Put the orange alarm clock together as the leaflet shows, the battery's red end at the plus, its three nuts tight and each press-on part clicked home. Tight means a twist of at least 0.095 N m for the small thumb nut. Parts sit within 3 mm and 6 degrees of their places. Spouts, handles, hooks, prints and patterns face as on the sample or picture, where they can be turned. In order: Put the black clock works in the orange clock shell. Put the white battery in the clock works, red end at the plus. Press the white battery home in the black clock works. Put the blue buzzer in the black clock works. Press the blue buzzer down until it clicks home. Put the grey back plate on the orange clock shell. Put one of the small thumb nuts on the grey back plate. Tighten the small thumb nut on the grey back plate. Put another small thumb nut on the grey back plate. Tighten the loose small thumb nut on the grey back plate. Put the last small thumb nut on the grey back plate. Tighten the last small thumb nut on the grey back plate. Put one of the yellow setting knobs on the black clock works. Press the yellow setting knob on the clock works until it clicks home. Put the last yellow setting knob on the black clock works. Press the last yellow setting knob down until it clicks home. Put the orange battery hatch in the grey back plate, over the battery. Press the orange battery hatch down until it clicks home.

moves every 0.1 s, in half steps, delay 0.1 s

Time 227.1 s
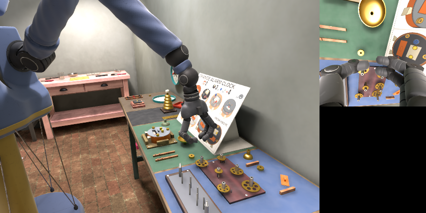C519 R539603433517598493591488541014t500481659i515517660m485517660e439443439

R580496423488482493500
R582496427488480493500
R585498429488480493500
R589500435488480493500
R591504441489482494500e560576531
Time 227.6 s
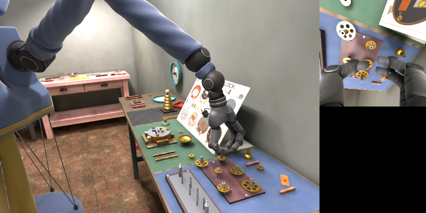C519 R565603410524596486580489560014t500481659i515517660m485517660e450455444

R594506444489482494500
R596508448488482493500
R595512452488484493500
R590516456488484493500
R577524463489484494500
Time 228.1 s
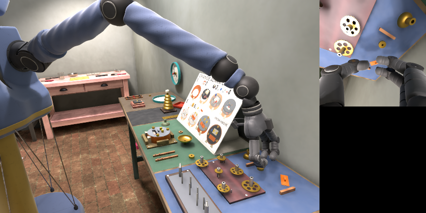C519 R589607397529594482569493572014t500481659i515517660m485517660e464479451

R559528473488486496500
R536528490491490495500
R516526499492492497500
R502514501495496496500
hold
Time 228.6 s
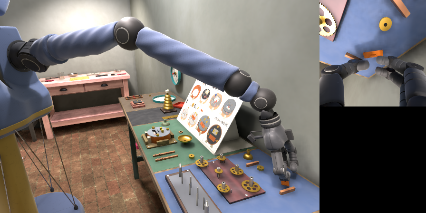C519 R600614393532592479562496578014t500481659i515517660m485517660e469495455

R492498501498500499500
hold
R493500502
R492506501
R492512501499502502500
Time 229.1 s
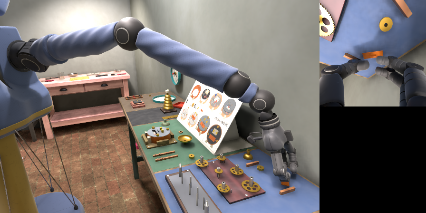C519 R599616392533592478562497578014t500481659i515517660m485517660e469496455

R492512501
R493508502
R492500501
hold
R492496501
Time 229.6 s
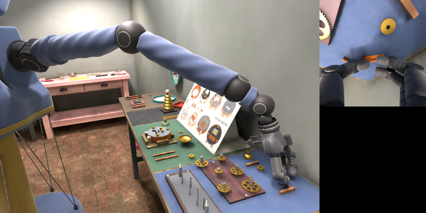C519 R599618392532592477562498578014t500481659i515517660m485517660e470498455

hold
hold
Ri500501500
Rt500504500i500496500m500496500
R492494504m500495500
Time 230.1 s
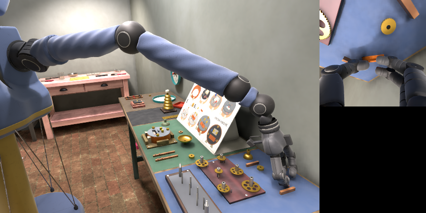C519 R599619392532592477562498578013t500481659i515517660m485517660e470499455

Rt500505500i500495500
Rt500499500i500501500m500495500
R493494502t500499499i500500499m500495500
Rm500495500
Rt500502499i500499500m500500499
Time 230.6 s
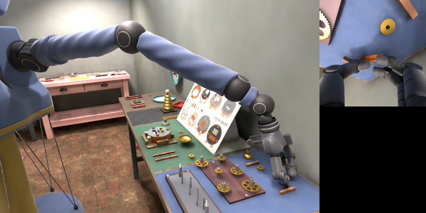C519 R599618392532592477562498578007t500482659i515515660m485509660e470498456

Rt500505498i500497499m500499499
Rt500505500i500495500m500498500
Rt500502499i500498499m500498500
Rt500504497i500495497m500497499
Rt500507495i500493495m500496497
Ri500493496m500496498
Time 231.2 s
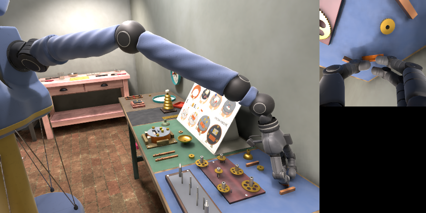C519 R599618392532592477562498578005t500484659i515516660m485507659e470498456

Ri500492496
Rm500498500
hold
Rt500507497m500499500
hold
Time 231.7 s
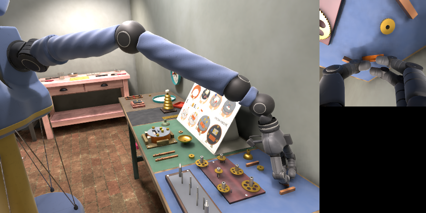C519 R599618392532592477562498578003t500484658i515516660m485503657e470498455

hold
Rt500508496i500490496m500499500
R490496503
R488494503
R488494503
hold
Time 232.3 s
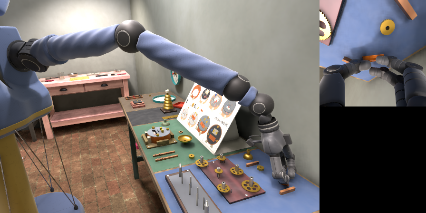C519 R599618393532592477562498578002t500485659i515517661m485502657e470497455

hold
R492478501
R489458501
R475444509500496500500
R457440523502492501500
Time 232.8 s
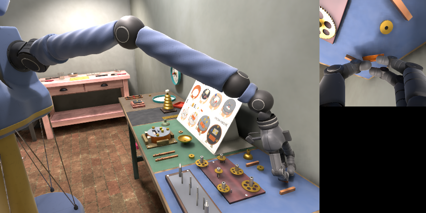C519 R598613393532592477562498578001t500486659i515517662m485502657e468488454

R435444535502490501500
R419452546502490501500
R410464554502488501500i500488494
R406472559503486502500
R405480563502486504500
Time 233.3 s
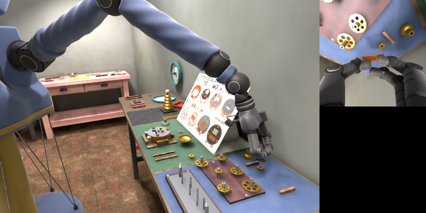C519 R578600406534592481553498585001t500486659i515517662m485502657e454456450

R405484563502486504500e464438500
R407486565503484502500e466444504
R409488566503484502500
R408492570502484504500
R408496570500484503500t500506497
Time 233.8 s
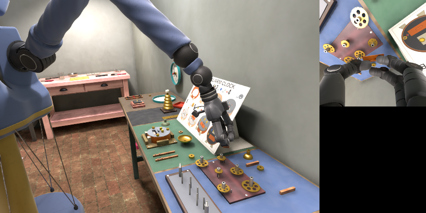C519 R552596424536592487540498591001t500486659i515517662m485502657e441436451

R412500571502484501500
R412502574503482502500
R412502574502482501500e482474507
R411502575502484501500e483474509
R412502574502484501500e482478507
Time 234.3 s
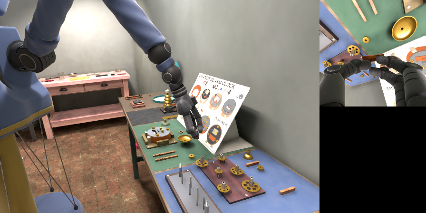C519 R526597446537593493524498597001t500485660i515517662m485502657e432424452

R411502573502484501500e484482505
R412500571502484501500e485484503
R412502574501484498500e488486503
R415504571501486498500
R417506567502486501500
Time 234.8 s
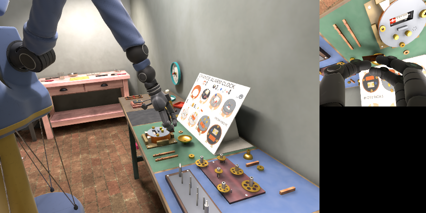C519 R504598465539592498510498599001t500485660i515517662m485502657e425417454

R429508559502486501500
R442512549500488500500
R460516532500490500500
R477518520501490498500
R488512509
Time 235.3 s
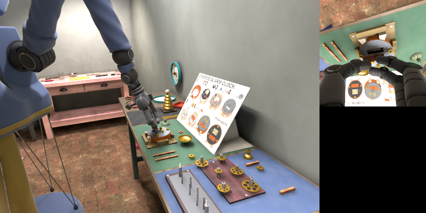C519 R488602478539592502499498600001t500485660i515517662m485502657e426418453

hold
hold
hold
hold
R500498500
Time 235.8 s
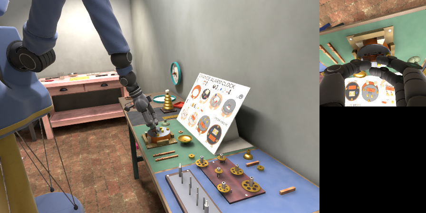C519 R487603478539592504497497600001t500485660i515517662m485502657e426418453

R503500500
R503500500
R502498501
Ri500488493
hold
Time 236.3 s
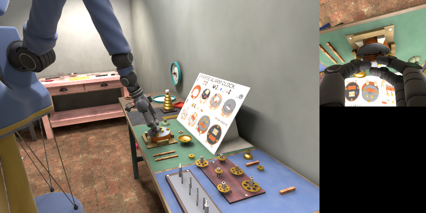C519 R488603478539592504497497600001t500485660i515517662m485502657e427419453

hold
R500506500499496504500
R501514498499494507500
R501514498502496504500
R499508502502498501500
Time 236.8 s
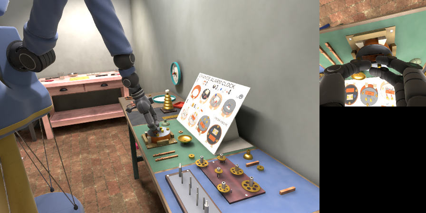C519 R488606478536593505494497600002t500485660i515516661m485502657e429421452

R497502500
hold
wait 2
Rt500503498i500494497
Rt500501500i500499500
Rt500498500i500502500m500502500
